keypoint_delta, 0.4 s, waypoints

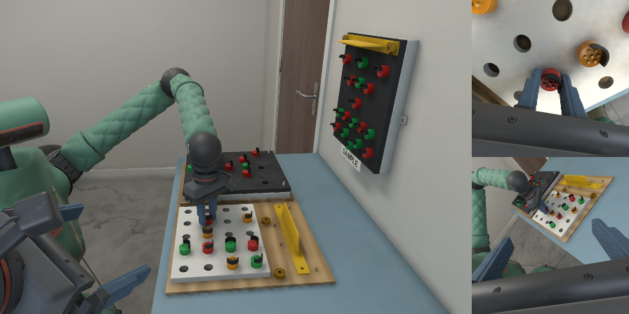R -156 251 305, 34 40 85, 78 37 -49, 110. L -76 522 741, 0 100 0, -70 0 -71, 26. Base. Camera 561, 0 41 91, 100 -1 0

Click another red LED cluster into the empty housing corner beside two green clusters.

R500500500 L500444508508499508492499491
